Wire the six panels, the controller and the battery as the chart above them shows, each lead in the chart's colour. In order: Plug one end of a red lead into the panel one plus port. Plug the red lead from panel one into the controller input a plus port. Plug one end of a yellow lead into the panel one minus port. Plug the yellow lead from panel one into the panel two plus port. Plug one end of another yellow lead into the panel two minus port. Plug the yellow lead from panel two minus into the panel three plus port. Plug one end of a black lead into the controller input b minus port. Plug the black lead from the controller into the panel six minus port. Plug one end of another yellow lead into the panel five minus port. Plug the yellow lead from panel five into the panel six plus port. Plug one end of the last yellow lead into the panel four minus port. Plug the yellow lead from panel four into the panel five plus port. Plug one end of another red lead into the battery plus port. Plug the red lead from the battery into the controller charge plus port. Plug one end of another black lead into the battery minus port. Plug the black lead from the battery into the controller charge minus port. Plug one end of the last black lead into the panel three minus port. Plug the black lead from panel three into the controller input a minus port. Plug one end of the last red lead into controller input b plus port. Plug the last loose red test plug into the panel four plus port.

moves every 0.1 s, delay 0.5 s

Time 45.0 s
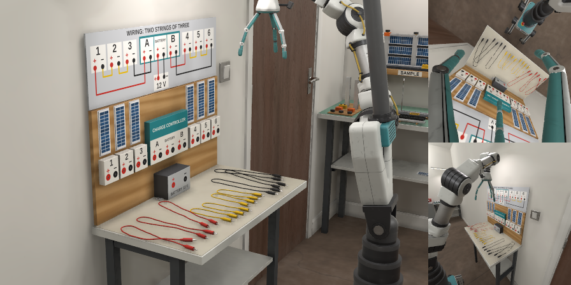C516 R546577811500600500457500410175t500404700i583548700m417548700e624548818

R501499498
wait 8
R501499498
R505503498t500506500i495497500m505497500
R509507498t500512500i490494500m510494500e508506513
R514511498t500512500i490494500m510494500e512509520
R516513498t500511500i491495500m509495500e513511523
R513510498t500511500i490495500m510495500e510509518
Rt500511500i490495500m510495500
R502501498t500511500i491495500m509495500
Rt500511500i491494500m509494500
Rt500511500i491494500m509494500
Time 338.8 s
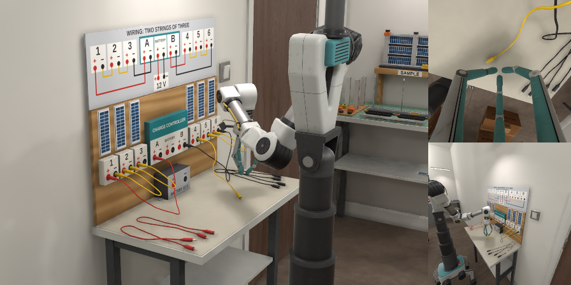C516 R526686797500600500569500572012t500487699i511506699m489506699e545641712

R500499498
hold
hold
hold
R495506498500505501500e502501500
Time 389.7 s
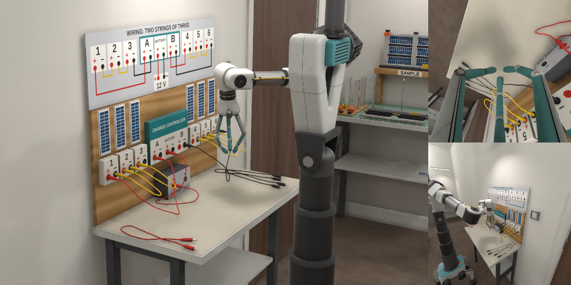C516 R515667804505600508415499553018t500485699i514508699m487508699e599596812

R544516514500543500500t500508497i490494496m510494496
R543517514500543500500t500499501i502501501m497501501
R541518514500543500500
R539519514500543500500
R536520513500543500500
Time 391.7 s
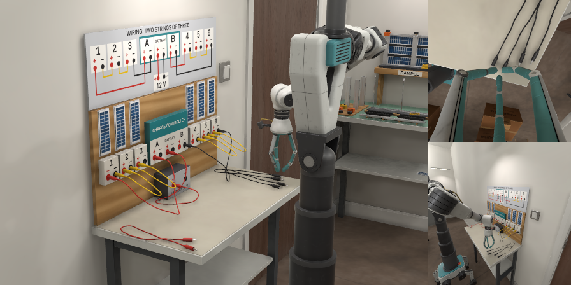C516 R563691821500600499572500569013t500487700i511506699m489506699e638567809

R480534500501495500500
R484534500501495500500
R491527499
R496518498
R499512498
R500509499500500501500
hold
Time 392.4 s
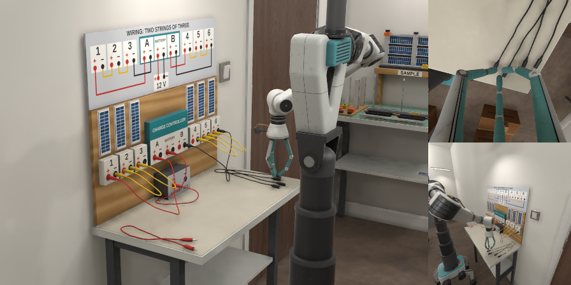C516 R558697822500600500569500572013t500487700i511506699m489506699e635576809

Rt500501500i498499500m502498500
Ri496498500m500499500
hold
R500500498i496498500
Ri496498500
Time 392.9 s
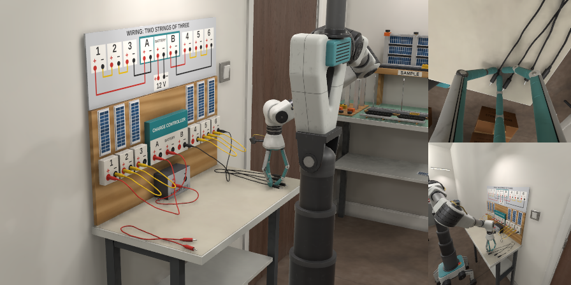C516 R556706822500600500567500574013t500487700i511506699m489507700e632584808

Ri495497500
Rt500505498i495497498m505496498
R501500498t500510497i490494496m510493496
Ri490494495m511493496
hold
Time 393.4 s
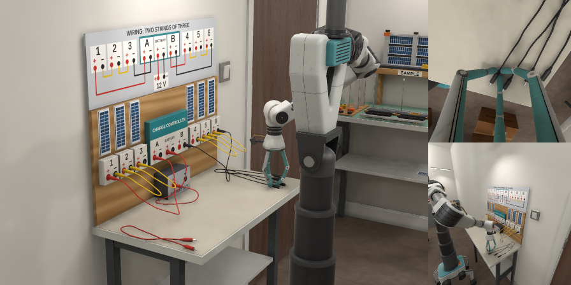C516 R556706822499600500567500574010t500487700i508504700m489507700e632584808

Rt500509497
R501498498
R501497498
R500494499
R500491499
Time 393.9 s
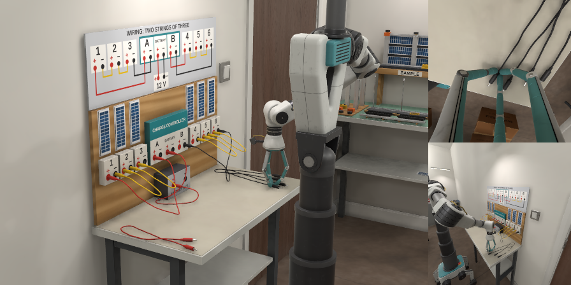C516 R556707822499600500567500574004t500489699i504504699m492506698e632584808

R500487499
R500484499
R498480496500499500500
R494477491500496500500
R488476486500489499500
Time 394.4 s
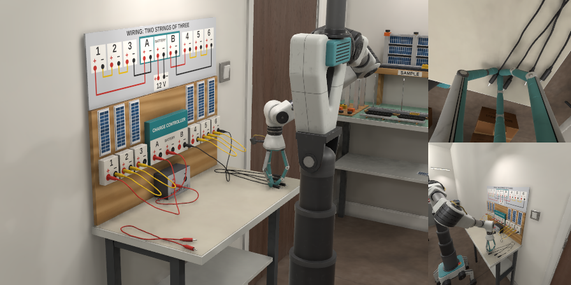C516 R556706822500600500567500574004t500489699i503504698m493506698e633584808

R484475483500479499500
R479476481500469499500
R475476480499462499500e490506503
R472478481499458499500e485509504
R471480482499456499500
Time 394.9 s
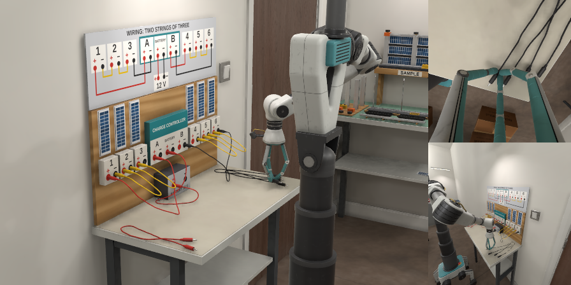C516 R555700821499600500566500575004t500489699i503504698m493506698e634580809

R470483483500455498500
R470486483500454498500
R469488484501454498500
R470489485501454498500
R470491486501455499500
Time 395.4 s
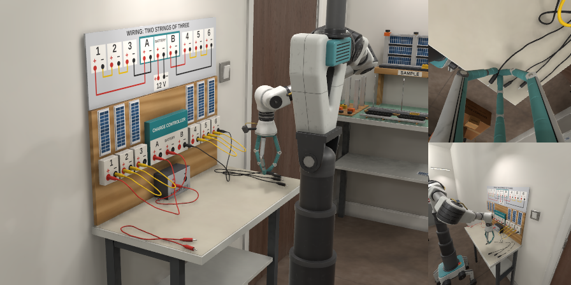C516 R546690814501600500528500596004t500489699i503504698m493506698e630582810

R469492487501455499500
R469494488501455499500
R469495488501454499500
R469496489502454499500t500506498i496496498m504496498
R470497489502454499500e474506501
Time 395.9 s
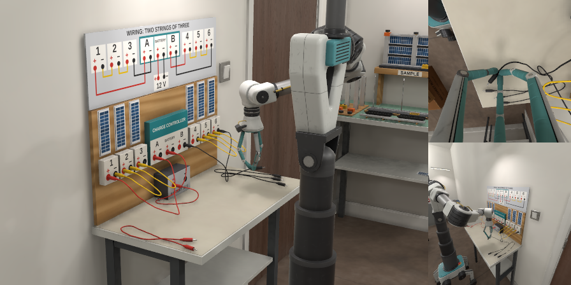C516 R533684807503600501461500592003t500489699i503504698m493506698e620590811

R469499490502454500500e474504501
R469500491502455500500
R469502492502455500500
R469503492502455501500
R469505493502454501500
